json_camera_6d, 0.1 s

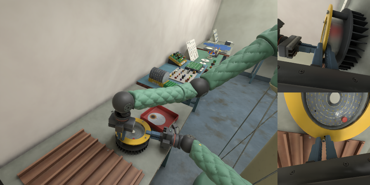R -84 212 694, -10 84 54, 97 21 -14, 11. L 48 214 752, -97 -20 15, -9 84 53, 7. Base. Camera 658, 9 -84 -53
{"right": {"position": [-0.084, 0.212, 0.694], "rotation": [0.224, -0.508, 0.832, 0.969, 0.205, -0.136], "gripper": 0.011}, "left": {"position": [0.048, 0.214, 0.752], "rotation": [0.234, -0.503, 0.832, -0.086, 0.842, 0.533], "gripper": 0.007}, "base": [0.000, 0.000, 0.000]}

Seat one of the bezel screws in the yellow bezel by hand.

{"right": {"position": [-0.085, 0.212, 0.694], "rotation": [0.224, -0.509, 0.831, 0.969, 0.204, -0.136], "gripper": 0.008}, "left": {"position": [0.048, 0.214, 0.752], "rotation": [0.233, -0.503, 0.832, -0.090, 0.841, 0.533], "gripper": 0.000}, "base": [0.000, 0.000, 0.000]}
